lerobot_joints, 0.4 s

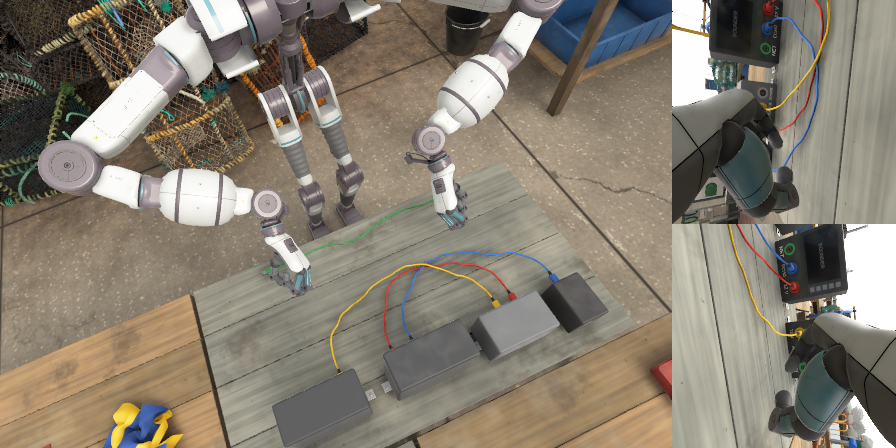R joints 98 70 -118 129 1 -68 53, 585 -363 96, 33 -58 -75, 89 45 4, 17, tips 24 32 133, 25 84 136, 9 55 93. L joints 101 49 -118 123 11 -70 48, 647 200 96, 40 53 -75, -77 64 4, 17, tips 24 -32 133, 25 -84 135, 9 -54 93. Torso joints 519. Base. Camera 1046 -312 1149, -47 14 -87, 47 87 -12
{"right_j1.pos": 97.7, "right_j2.pos": 69.5, "right_j3.pos": -118.3, "right_j4.pos": 128.9, "right_j5.pos": 1.1, "right_j6.pos": -67.9, "right_j7.pos": 53.0, "right_grip.pos": 14, "right_thumb_x.pos": 24.1, "right_thumb_y.pos": 32.4, "right_thumb_z.pos": 133.0, "right_index_x.pos": 25.4, "right_index_y.pos": 84.4, "right_index_z.pos": 135.7, "right_middle_x.pos": 8.9, "right_middle_y.pos": 54.6, "right_middle_z.pos": 92.6, "left_j1.pos": 101.1, "left_j2.pos": 49.0, "left_j3.pos": -118.0, "left_j4.pos": 122.7, "left_j5.pos": 11.2, "left_j6.pos": -69.5, "left_j7.pos": 47.7, "left_grip.pos": 14, "left_thumb_x.pos": 23.7, "left_thumb_y.pos": -32.4, "left_thumb_z.pos": 133.5, "left_index_x.pos": 25.4, "left_index_y.pos": -84.3, "left_index_z.pos": 135.3, "left_middle_x.pos": 8.6, "left_middle_y.pos": -54.4, "left_middle_z.pos": 93.1, "t1.pos": 518.6, "forward.pos": 0.0, "left.pos": 0.0, "turn_left.pos": 0.0}

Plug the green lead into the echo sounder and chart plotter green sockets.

{"right_j1.pos": 90.0, "right_j2.pos": 66.4, "right_j3.pos": -117.5, "right_j4.pos": 134.1, "right_j5.pos": 4.3, "right_j6.pos": -95.4, "right_j7.pos": 69.9, "right_grip.pos": 14, "right_thumb_x.pos": 24.2, "right_thumb_y.pos": 32.5, "right_thumb_z.pos": 133.0, "right_index_x.pos": 25.4, "right_index_y.pos": 84.4, "right_index_z.pos": 135.8, "right_middle_x.pos": 8.9, "right_middle_y.pos": 54.8, "right_middle_z.pos": 92.4, "left_j1.pos": 92.4, "left_j2.pos": 49.0, "left_j3.pos": -116.1, "left_j4.pos": 128.7, "left_j5.pos": 9.2, "left_j6.pos": -95.8, "left_j7.pos": 65.8, "left_grip.pos": 14, "left_thumb_x.pos": 23.8, "left_thumb_y.pos": -32.5, "left_thumb_z.pos": 133.4, "left_index_x.pos": 25.7, "left_index_y.pos": -85.1, "left_index_z.pos": 135.0, "left_middle_x.pos": 8.7, "left_middle_y.pos": -54.7, "left_middle_z.pos": 92.4, "t1.pos": 518.1, "forward.pos": 0.1, "left.pos": 0.1, "turn_left.pos": 0.0}
